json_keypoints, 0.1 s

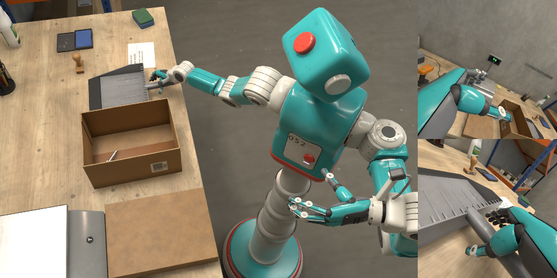R -31 -587 940, 32 -28 -90, -38 -91 14, 54, tips 10 -1 82, 14 63 83, 2 63 83, -8 63 80, -18 63 71. L 333 66 1434, -27 -95 -16, -96 27 4, 63, tips 10 8 81, 14 -69 82, 3 -70 83, -8 -70 80, -19 -69 68. Camera 649 78 1958, -48 -30 -82, -55 83 1
{"right": {"points": [-70.1, -553.7, 1048.9, -17.0, -553.3, 935.0, -45.5, -621.0, 945.7], "thumb": [10.1, -1.1, 81.9], "index": [13.9, 63.3, 82.6], "middle": [2.3, 62.7, 82.9], "ring": [-8.1, 63.1, 80.1], "little": [-17.7, 62.8, 70.5]}, "left": {"points": [365.6, 179.5, 1453.1, 292.7, 77.0, 1435.4, 372.9, 54.5, 1432.0], "thumb": [9.9, 7.6, 81.3], "index": [13.9, -69.4, 82.1], "middle": [2.6, -69.7, 82.7], "ring": [-8.3, -70.2, 80.2], "little": [-18.6, -68.6, 67.6]}}

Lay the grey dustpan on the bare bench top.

{"right": {"points": [-73.9, -549.8, 1083.8, -20.8, -549.5, 970.0, -49.3, -617.1, 980.7], "thumb": [10.2, -1.2, 81.9], "index": [14.0, 63.8, 82.8], "middle": [2.0, 61.9, 82.2], "ring": [-8.1, 62.8, 80.1], "little": [-17.9, 63.3, 70.4]}, "left": {"points": [365.7, 180.0, 1453.1, 292.8, 77.5, 1435.3, 373.0, 54.9, 1431.8]}}
